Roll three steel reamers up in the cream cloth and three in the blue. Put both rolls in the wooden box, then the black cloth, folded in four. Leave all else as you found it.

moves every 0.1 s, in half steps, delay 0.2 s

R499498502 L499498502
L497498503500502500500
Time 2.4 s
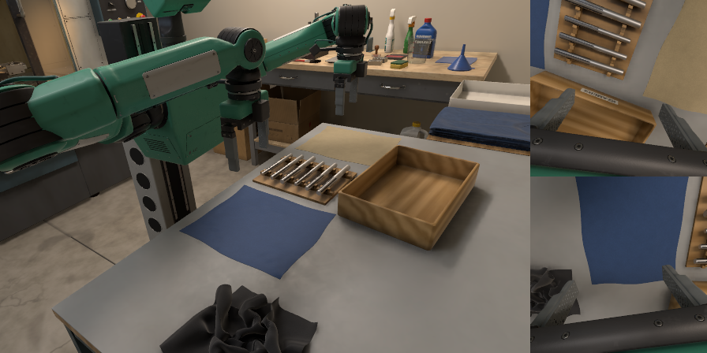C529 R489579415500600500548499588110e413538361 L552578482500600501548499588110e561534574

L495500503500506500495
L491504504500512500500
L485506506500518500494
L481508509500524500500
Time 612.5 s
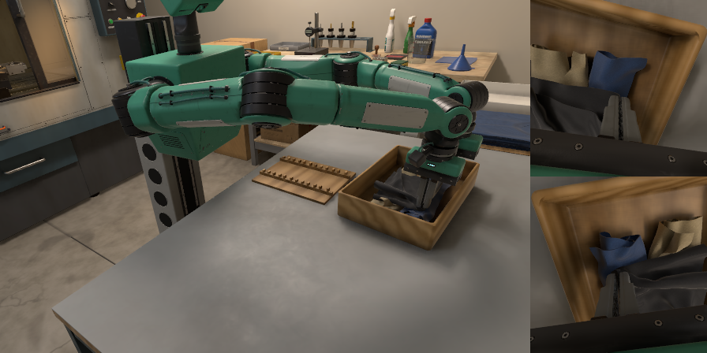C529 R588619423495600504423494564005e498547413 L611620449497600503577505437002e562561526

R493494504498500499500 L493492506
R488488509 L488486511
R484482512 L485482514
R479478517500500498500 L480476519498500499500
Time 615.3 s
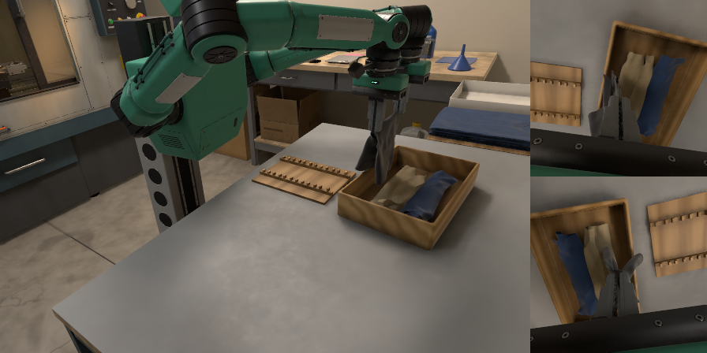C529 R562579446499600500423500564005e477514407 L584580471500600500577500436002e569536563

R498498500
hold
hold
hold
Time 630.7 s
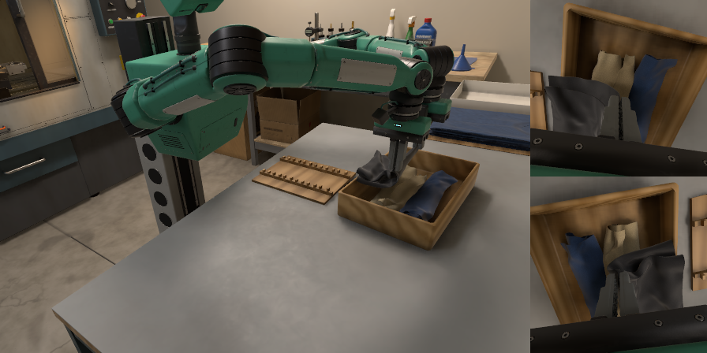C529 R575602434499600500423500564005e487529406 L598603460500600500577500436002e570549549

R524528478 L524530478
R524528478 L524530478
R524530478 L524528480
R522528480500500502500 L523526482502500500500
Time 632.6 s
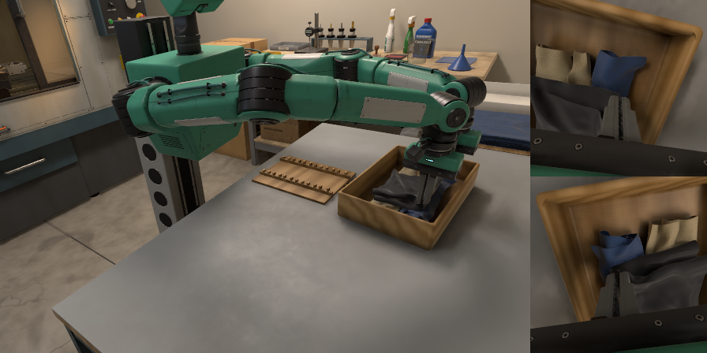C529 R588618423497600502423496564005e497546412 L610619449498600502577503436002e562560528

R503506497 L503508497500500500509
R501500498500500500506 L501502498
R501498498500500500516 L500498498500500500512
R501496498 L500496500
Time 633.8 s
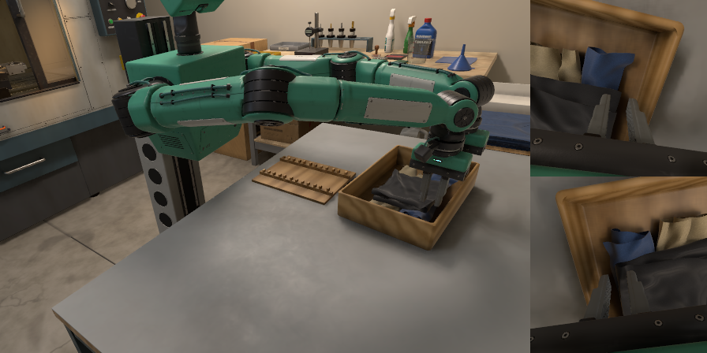C529 R591614421498600501423498564025e498544414 L613615446499600501577501436025e560559523

R485470506500500498500 L487468513e512480524
R473480508 L486478526e517480537
R461490509500500500504 L481490533500500500504
R453498511 L481498540
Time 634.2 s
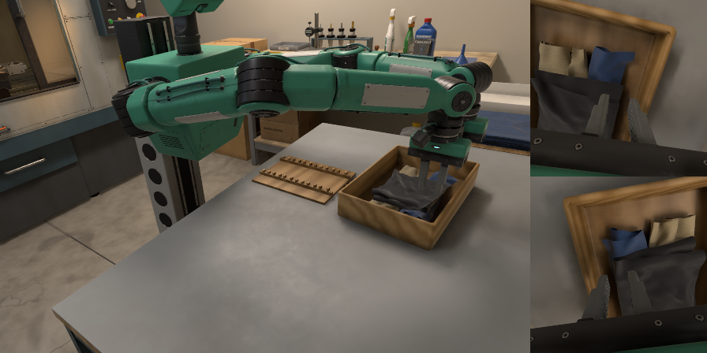C529 R588608422500600500423500564025e495539411 L612608448500600500577500436025e563554530

R451502512500500500505e473480473 L479502542
R451504510e471480474 L478504544
R451502510 L478504544500500500504
R451502510 L480504544
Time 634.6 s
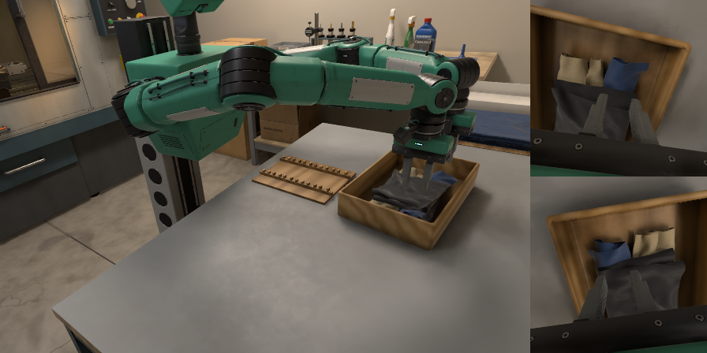C529 R579608424500600499423500564031e487533404 L608608457500600500577500436029e569552544

R455502509500500500503 L483502539
R465502506 L486500528
R477502506 L490500519
L494500510
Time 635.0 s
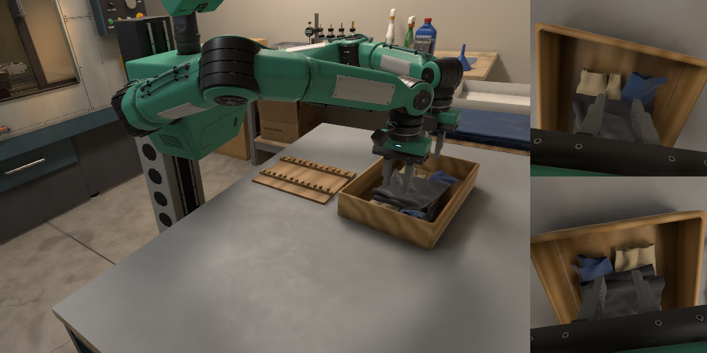C529 R569608426500600499423501564034e481530399 L604609465501600500577500436033e571552554

R496498501
hold
hold
R498502500 L498502500
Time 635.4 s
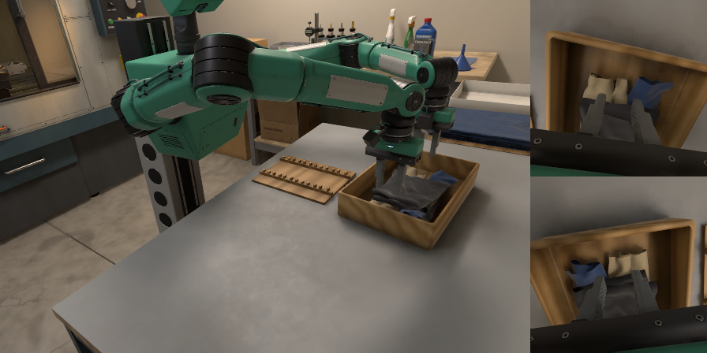C529 R567609426500600499423500564034e481530399 L603610467500600500577500436033e572552555

R500508500500500500497 L500508500
R500516498 L500516500
R500522498 L500522500500500500497
R501524496 L502524500
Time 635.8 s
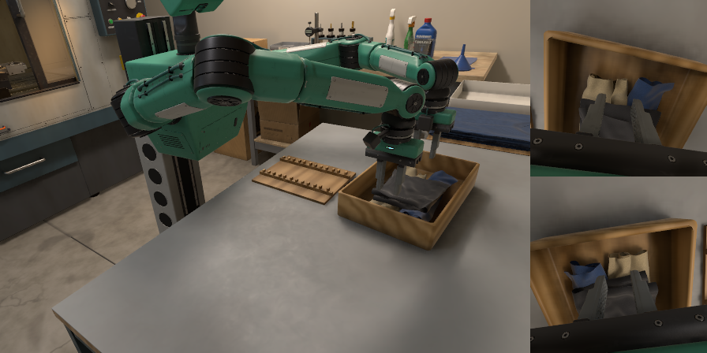C529 R568611426500600499423500564031e481531398 L603612467500600500577500436033e572553555

R501526496500500500497 L502524500
R501526496 L500524500e498508492
R501522498 L500524502e499510494
R500516498 L500516500
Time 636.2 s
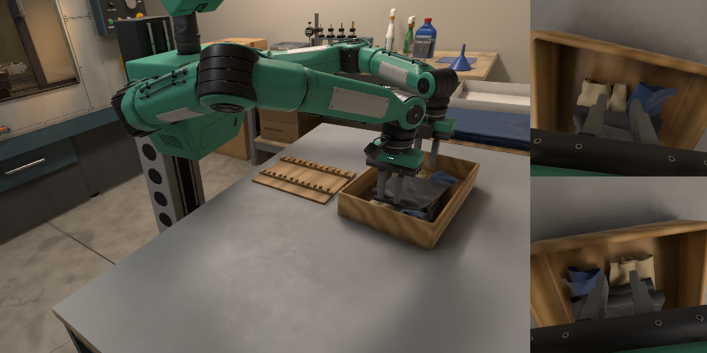C529 R568617425499600499423500564028e482534398 L604618466500600500577500436030e572556554

R498510500 L500510502500500500497
R498504500 L500504500500500500497
hold
hold
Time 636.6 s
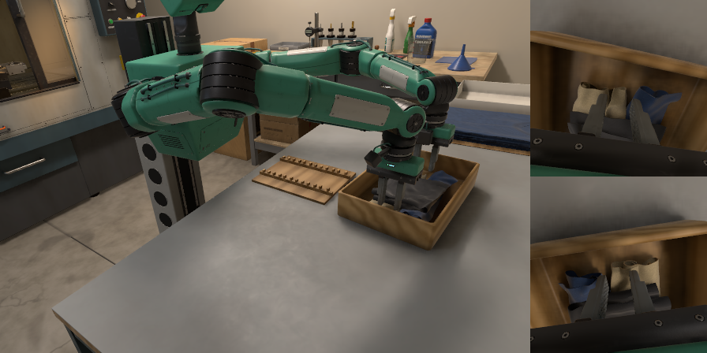C529 R569620424499600499423500564028e483536398 L604621466500600500577500436027e572557554

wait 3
R498500500500500500497 L499500502
R500504500 L499504502
R500508500 L498510500
R500512498 L498512500
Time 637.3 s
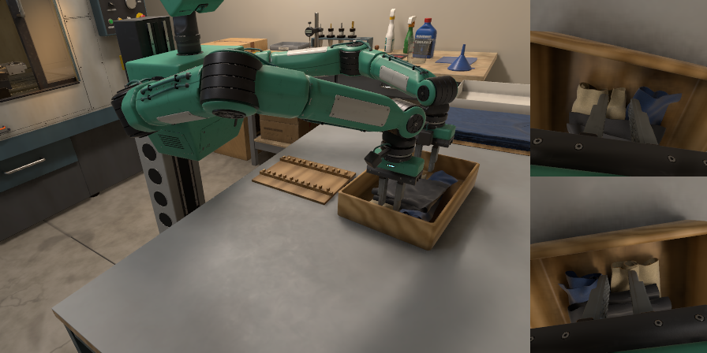C529 R569620424499600500423500564025e483536398 L604621466500600500577500436027e572557554

R500514498 L498514500
R500516498 L498516500
R498516500500500500497 L498516500
R498516500 L499514502
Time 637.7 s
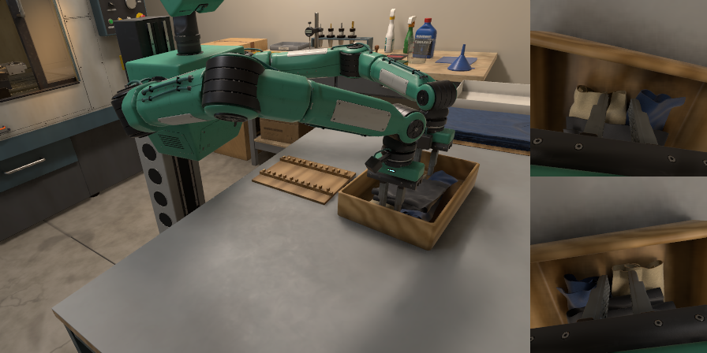C529 R569624424499600500423500564024e484538398 L604625466500600500577500436027e572559554

R498510500 L499510502
R498506500 L499506502
R498502500 L498502500
hold
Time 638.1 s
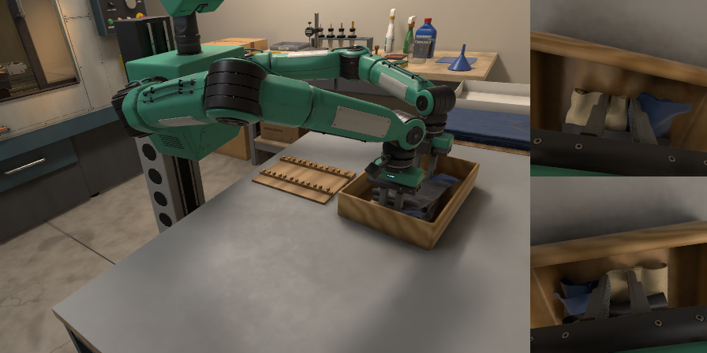C529 R569626424499600500423500564022e484540398 L604627466500600500577500436027e572561554

hold
hold
R497500503500500500493 L497500503500500500495
R493498504500500500490 L495500503500500500490
R489498507500500498492 L493498506
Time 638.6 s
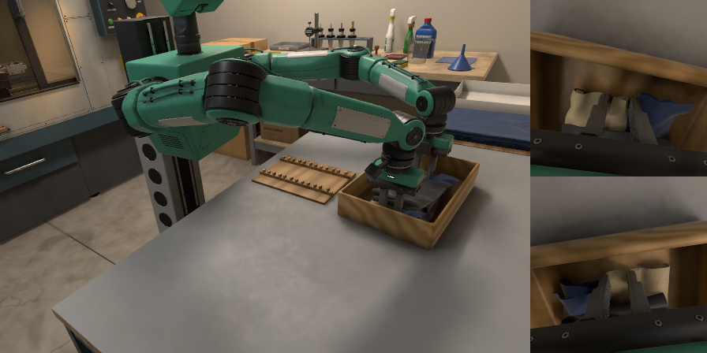C529 R569626424499600500423500564021e484540398 L604627466500600500577500436027e572561554

R488498509500500498494 L493498506500500498491
L490498509500500498491
L488498509500500500495
R499500502
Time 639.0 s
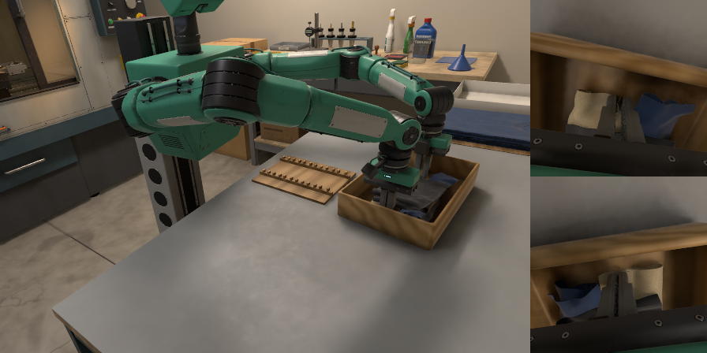C529 R567626425500600500423500564002e483539397 L603627467501600500577500436007e573561556

L497498503
hold
hold
hold
hold
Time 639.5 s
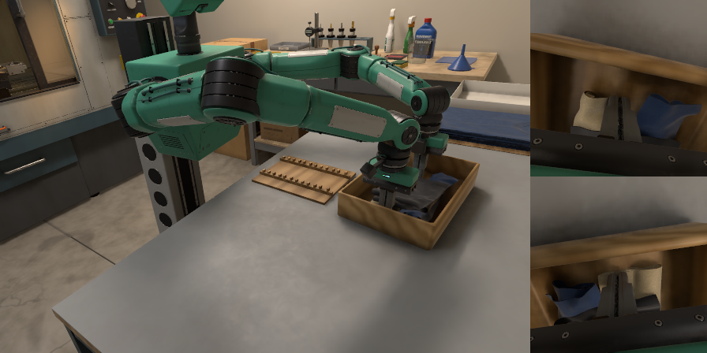C529 R567626425500600500423500564002e483539397 L602627468500600500577500436003e573561557

R498494500
R498490500
R499484502
R499482502500500500514
R499484502
R496490501500500500517
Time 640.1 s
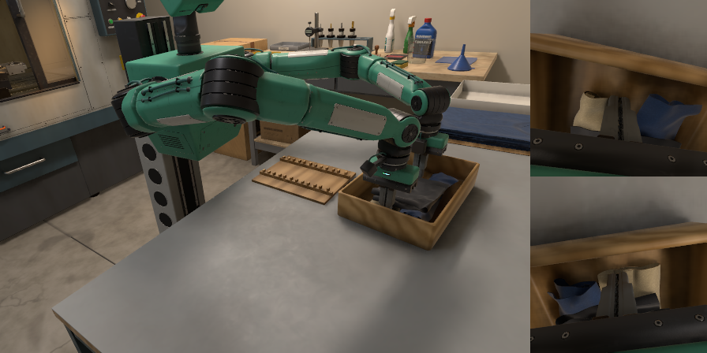C529 R567624426500600500423500564012e483537397 L602627468500600500577500436003e573561557

R496494501
R499498502500500500503 L498498500
R499504502
R499508502
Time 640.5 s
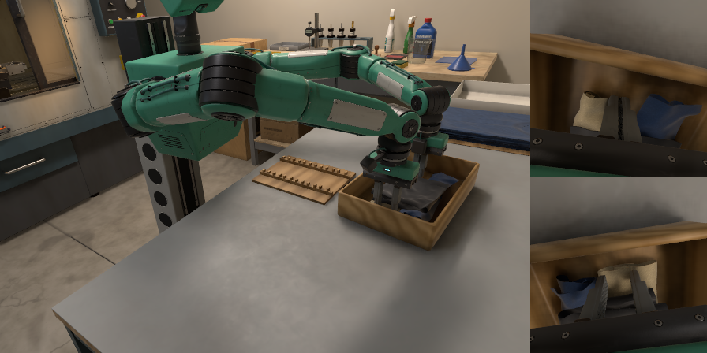C529 R567623426500600500423500564032e483537397 L602627468500600500577500436003e573561557

R498512500
R498514500
R498512500
R498508500
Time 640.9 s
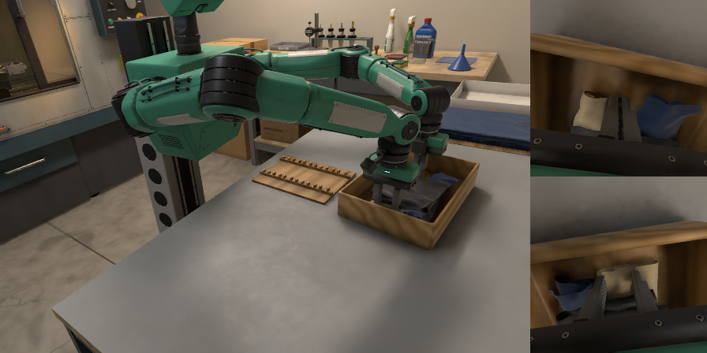C529 R567625426500600500423500564032e483538397 L602627468500600500577500436003e573561557

hold
hold
hold
R498500500
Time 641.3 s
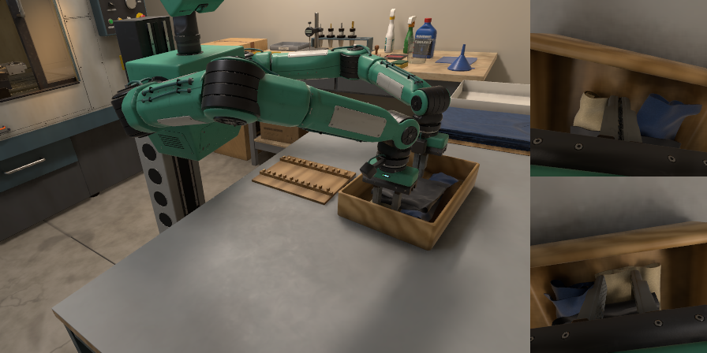C529 R567627426500600500423500564032e484539397 L602627468500600500577500436003e573561557

R498502500
hold
R498502500
hold
R498504500
R496504501500500500490
R495502503500500500490
R493504504
R495504503500500500497
R493502506500500500490
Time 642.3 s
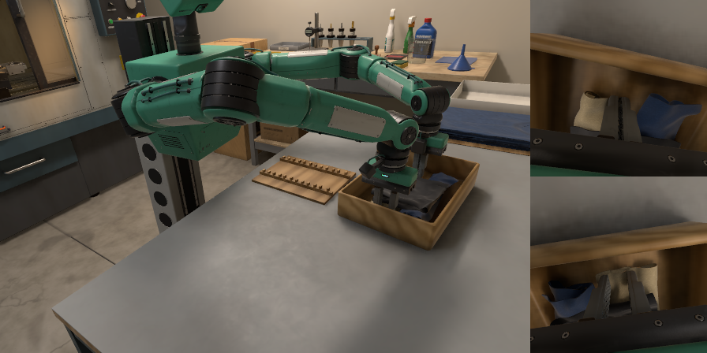C529 R567627426500600500423500564020e483539397 L602627468500600500577500436003e573561556

R493504506
R491504506500500500493
R487504507500500500493
R487504507
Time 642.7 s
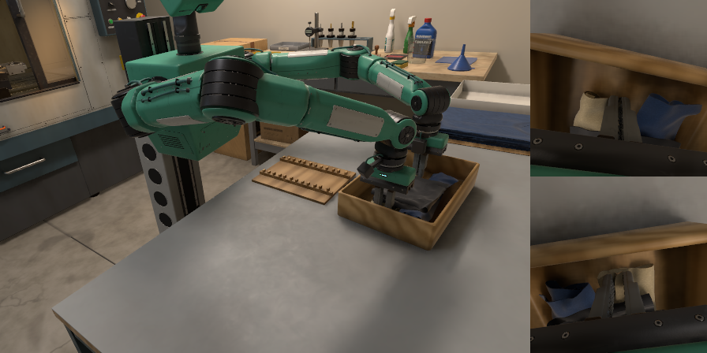C529 R566627428500600500423500564005e483538397 L602627468500600500577500436003e573561556

hold
hold
hold
hold
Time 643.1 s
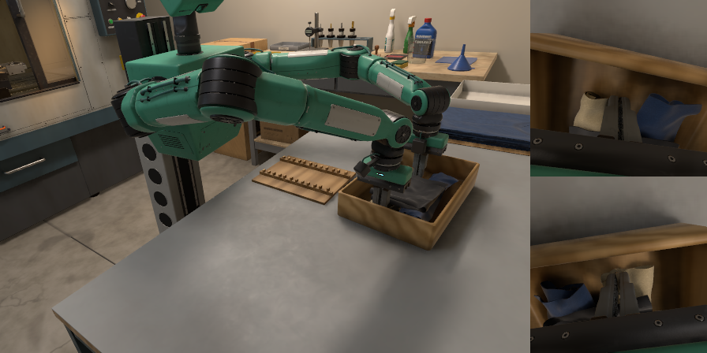C529 R565627428500600500423500564005e482538397 L602627468500600500577500436003e573561556

hold
R496504501500500502497
hold
hold
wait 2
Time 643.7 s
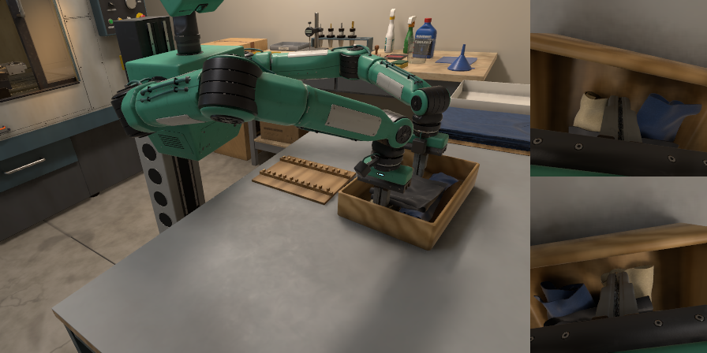C529 R565627428500600500423500564003e482538397 L602627468500600500577500436003e573561556

R496502501 L498496500
R496498501 L499494502
R494494501 L497490503
R495488503 L497488503
R495484503 L497486503
R495484503 L495488505
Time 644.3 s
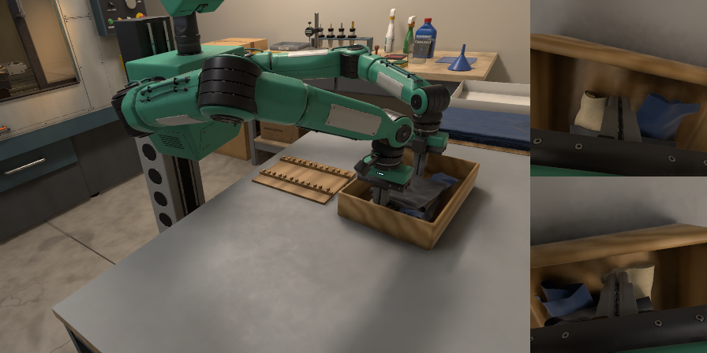C529 R564625428500600500423500564003e482537397 L602626469500600500577500436003e573560557

R495488503 L493490506
R495492503 L490492509e500494502
R495494503 L490494509e499492506
R493494504 L490494509
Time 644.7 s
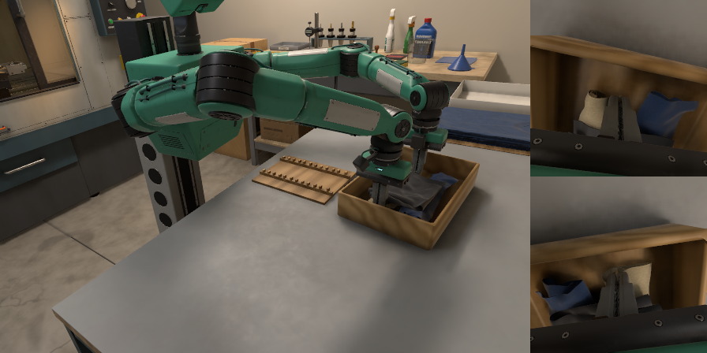C529 R564623429499600500423499564003e481536397 L601624470500600500577500436003e573559558

R493494504 L491494506
L493496506
hold
hold
